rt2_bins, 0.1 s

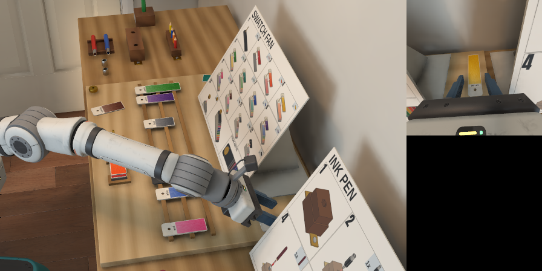R 928 -187 50, 75 23 -62, 29 -96 0, 49. Camera 861 -1154 1003, -7 79 -61, 100 9 0

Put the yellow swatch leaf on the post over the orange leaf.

0 129 128 128 128 128 129 142
